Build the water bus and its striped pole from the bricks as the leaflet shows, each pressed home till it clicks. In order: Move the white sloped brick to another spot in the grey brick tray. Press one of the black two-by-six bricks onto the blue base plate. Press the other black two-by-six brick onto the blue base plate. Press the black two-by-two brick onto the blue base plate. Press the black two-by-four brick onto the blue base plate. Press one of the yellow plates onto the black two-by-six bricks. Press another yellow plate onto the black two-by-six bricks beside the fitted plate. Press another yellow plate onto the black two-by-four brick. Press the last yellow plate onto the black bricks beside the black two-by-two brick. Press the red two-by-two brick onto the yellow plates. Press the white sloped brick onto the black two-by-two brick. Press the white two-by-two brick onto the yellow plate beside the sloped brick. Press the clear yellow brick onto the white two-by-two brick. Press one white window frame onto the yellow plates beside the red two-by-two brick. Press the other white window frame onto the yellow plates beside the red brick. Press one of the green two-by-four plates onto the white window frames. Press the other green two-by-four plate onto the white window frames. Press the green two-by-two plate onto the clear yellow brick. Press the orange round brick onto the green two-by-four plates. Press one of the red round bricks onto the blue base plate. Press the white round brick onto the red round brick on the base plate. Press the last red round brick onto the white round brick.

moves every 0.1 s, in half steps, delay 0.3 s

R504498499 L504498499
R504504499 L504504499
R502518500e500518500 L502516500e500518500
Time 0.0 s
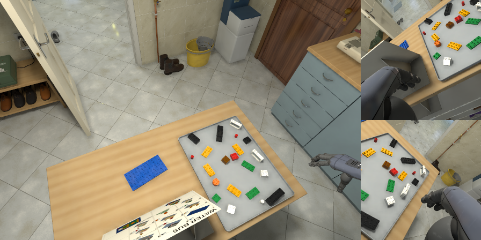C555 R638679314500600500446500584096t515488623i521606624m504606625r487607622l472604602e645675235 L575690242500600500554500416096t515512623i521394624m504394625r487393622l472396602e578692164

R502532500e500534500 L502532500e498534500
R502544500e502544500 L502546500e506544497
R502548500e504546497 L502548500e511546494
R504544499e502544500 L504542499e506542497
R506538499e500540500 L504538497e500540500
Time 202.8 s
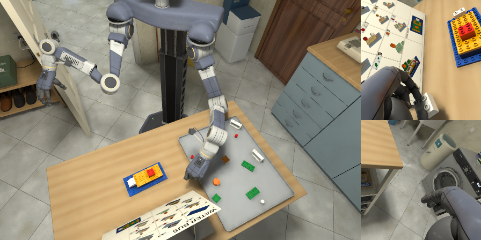C555 R349700421500600500465500406096t515488623i521606624m504606625r487607622l472604602e418685429 L517726332500600499565501576007t518469606i518437607m506456566r490458558l478459553e555707418

L395490493498520500500
L395490495500520502500i500504499
L399490495500520502500i500503499
L405492493498518500500i500504498l501500500e454466460
L416498496498516500500
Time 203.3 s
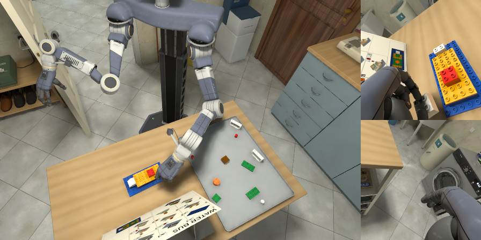C555 R349700421500600500465500406096t515488623i521606624m504606625r487607622l472604602e418685429 L487724329500600499579500561007t518469606i518437607m506456566r490458558l478459553e545701406

L432506497498514500500
L453516499500510502500i500503499
L471522499500506502500
L488520502
L498514502498500500500
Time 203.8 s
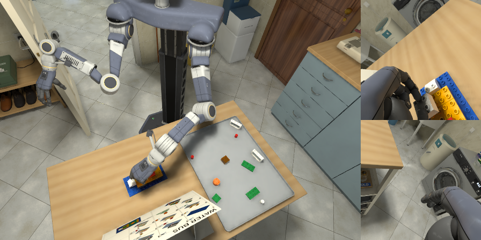C555 R348700421500600500465500406096t515488623i521606624m504606625r487607622l472604602e417685429 L462724327500600499588500547007t518469607i518437608m506456566r490458558l479459553e532693397

L502508502
hold
hold
hold
hold
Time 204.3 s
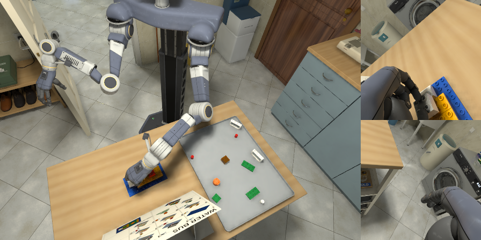C555 R349700421500600500465500406096t515488623i521606624m504606625r487607622l472604602e417685429 L458728327499600499589501545007t518469606i518437608m506456566r490458558l479459553e529694397

hold
L499498504
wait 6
L500506500
L500514500500502502500
L498514502
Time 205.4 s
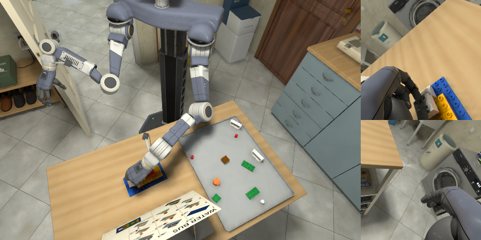C555 R348700421500600500465500406096t515488623i521606624m504606625r487607622l472604602e417685429 L458728327499600499589501545007t518469606i518437608m506456566r490458558l479459553e529694397

L498506502
L500504502
L500506502
L500512502
L501518504
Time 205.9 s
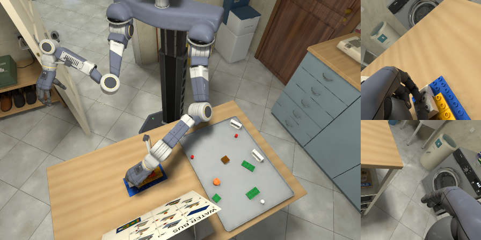C555 R348700421500600500465500406096t515488623i521606624m504606625r487607622l472604602e417685429 L458731327499600499590502544007t518469606i518437608m506456566r490458558l479459553e529694397

L503522504499500494500i501504498
L503528504500500492500t501496499i501505498m500500499l500500499
L503524504504500501500t501495499i501506498m500499498r500500499
L503520504506500511500t500494498r500499498l500499498
L503510504503500506500t500493498i501507498m500499498
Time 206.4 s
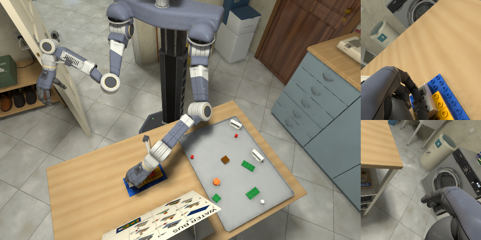C555 R349699421500600500465500406096t515488623i521606624m504606625r487607622l472604602e417685429 L458733327500600498590501544007t518469606i518437607m506456566r490458558l479459553e528695398

L500500502499500496500i501508498
L500498502497500494500t501493498
L500500502r500500499
L503500504500500500500
hold
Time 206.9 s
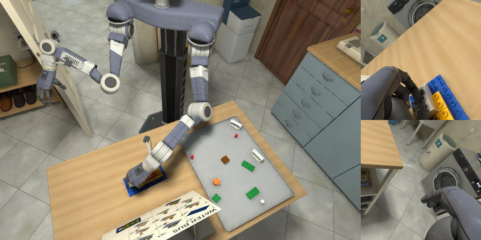C555 R348700421500600500465500406096t515488623i521606624m504606625r487607622l472604602e418685429 L458733327498600499590502544008t518469606i518438608m506455563r490457557l478458551e528695398

hold
Lt500494498i501505498
Lt500498499i500502499
Lt500501500i500499500
Lt500503500i500498500
Li500497500
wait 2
L500494502t500501500
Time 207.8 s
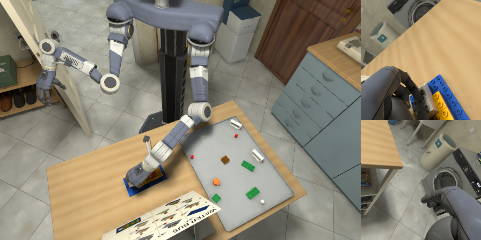C555 R348700421500600500465500406096t515488623i521606624m504606625r487607622l472604602e417685429 L458733327498600499590502544009t517470606i518437608m506455563r490457556l478458551e528695398

L502486502i499499501
L513478504500494500500m500501502r500501502l500501501
L528474509500488500500m500501506r500501504l501502503
L544480516500480500500t500499500l501503504
L556490518500474500500i500500499m500500506r500501506l501501505e541524525
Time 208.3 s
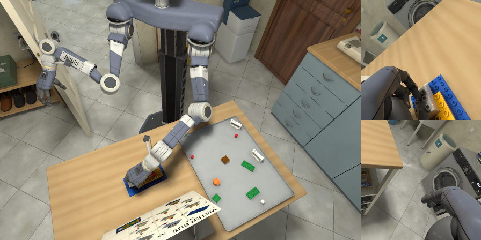C555 R348700421500600500465500406096t515488623i521606624m504606625r487607622l472604602e417685429 L458732327498600499589502545012t518472606i517434608m506455563r490457556l478458551e528695398

L567498522500470500500m500500505
L573502523500466500500m500500505r500501505l500500503
L578504524500464500500
L578504524500464500500l500500502
L578504524502464498500r500500501
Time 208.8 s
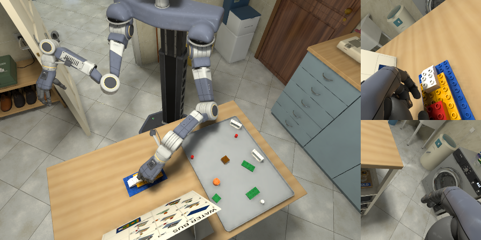C555 R349700421500600500465500406096t515488623i521606624m504606625r487607622l472604602e417685429 L473728331498600498577502564011t518472606i517434608m506456572r490459563l479461557e538701404

L580504524502464498500
L580504524500464500500
L578504524500464500500
L578504526502464498500e508520543
L578504524502464498500e508516541
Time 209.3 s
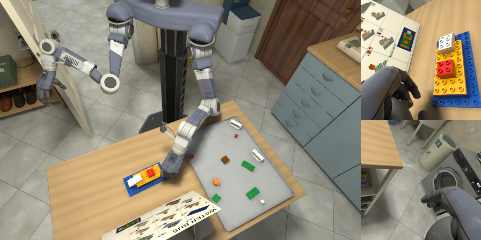C555 R349700421500600500465500406096t515488623i521606624m504606625r487607622l472604602e417685429 L495730337499600498550502587011t518471606i517434607m506456574r490460566l478461559e545711419

L578504524500464500500
L578504524500464500500
L578504524502464500500
L578504524502464498500
L578504524500464498500
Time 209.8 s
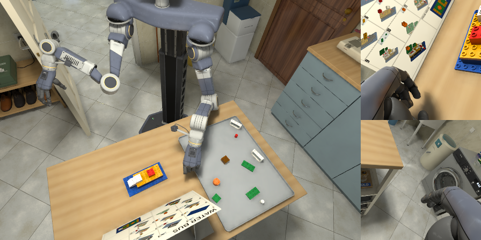C555 R349700421500600500465500406096t515488623i521606624m504606625r487607622l472604602e417685429 L516731343499600498517502599011t518471606i517434607m506456574r490460566l478461559e546718432

L580504524500462500500
L580504524502462500500
L578504524500464500500
L578504524500464498500
L576506524502466498500
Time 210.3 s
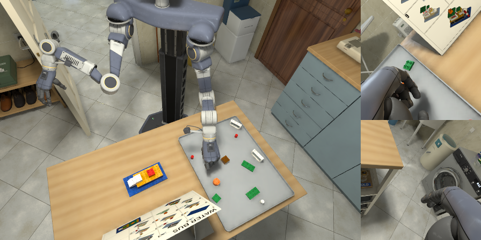C555 R349700421500600500465500406096t515488623i521606624m504606625r487607622l472604602e417685429 L538733349500600499481501598011t518471606i517434607m506456574r490460566l478461559e543721442

L569508522500470500500
L561514519500472500500e504502509
L543522514500478500500
L530526511500486498500
L515524505
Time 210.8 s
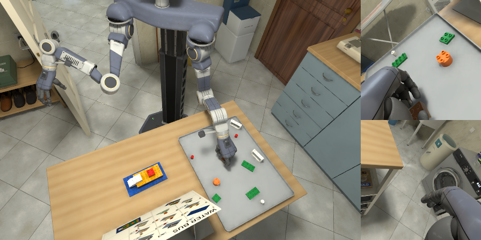C555 R349700421500600500465500406096t515488623i521606624m504606625r487607622l472604602e417685429 L559735355500600499451501587011t518471606i517434607m506456574r490460566l478461559e541723446

L505516503
L498508502500500500500
hold
hold
Lt500497501i500504501
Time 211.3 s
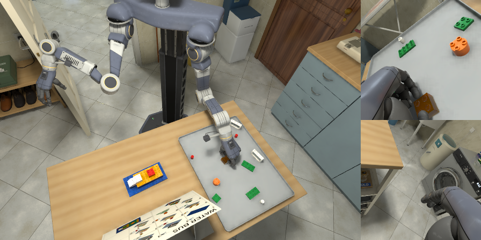C555 R349700421500600500465500406096t515488623i521606624m504606625r487607622l472604602e417685429 L564740357501600499444502583011t518471606i517434607m506456574r490460566l478461559e540724449

Lt500496501
Lt500498501i500504501
Lt500500499i500501499
Lt500498498i500503498m500500499r500500499l501500499
L500504502t500495497i501505497m500500497r500500497l501500497
Lt501493498i501506498
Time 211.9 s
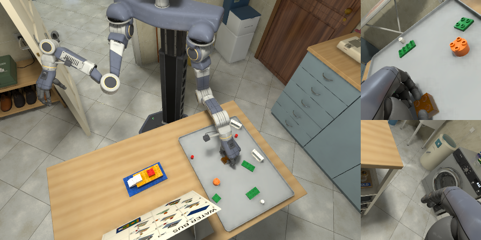C555 R348700421500600500465500406096t515488623i521606624m504606625r487607622l472604602e417685429 L564740357501600499444502582008t517470607i518436608m506456574r490460566l478461559e540724449

Li501506498m500500497r500500497
L500500502m500500497r500500497l501500498
L500494502i501507498m500500497l501499498
L498484500t500493497m500500497r500500497l500500498
L485470497t500495498i501505498m500500497r500500497l500500498
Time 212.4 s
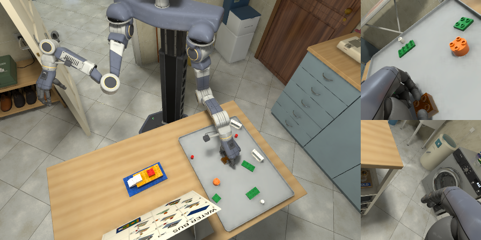C555 R348700421500600500465500406096t515488623i521606624m504606625r487607622l472604602e417685429 L564740357501600499444502583007t518469606i518437607m506456570r490460563l479461556e540724449

L466462494t500497498i501503498m500500497l500500498
L441464487500502500500r500499498l500499499
L419472479500504500500
L406478475500504500500r500498500
L398484475500504500500t500496498i500504498
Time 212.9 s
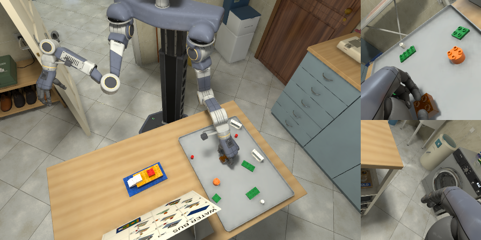C555 R349700421500600500465500406096t515488623i521606624m504606625r487607622l472604602e417685429 L559734355501600499444501583007t518469606i518438608m507456566r490460559l479460553e542723446

L395486473500504500500i500505498r499499499l500499499e504482446
L395484473500504502500t500495498i501506498m500499499r499499498
L397484473500504502500t500494497m500499498
L395486473500504500500i501507497l500500499
L395486473500504500500t500493497
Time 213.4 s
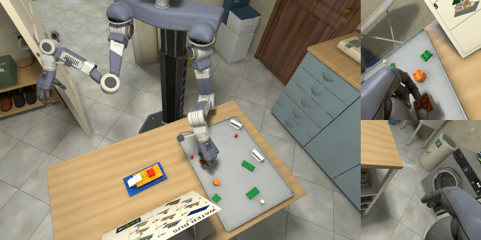C555 R349700421500600500465500406096t515488623i521606624m504606625r487607622l472604602e417685429 L532729348501600499447501585007t518469606i518437608m507456565r490458558l478459552e543720435

L395484473500504502500i502508496
L395484473498504502500r500499499
L396484475498504500500t501492497e454460439
L395484473500504500500
L397486473500504502500
